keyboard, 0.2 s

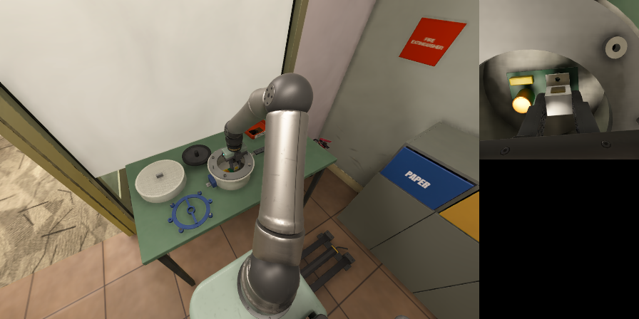R -23 660 580, 0 100 0, 87 0 50, 29. Base. Camera 723, 0 73 68, 100 0 0

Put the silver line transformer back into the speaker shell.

> f3 x29
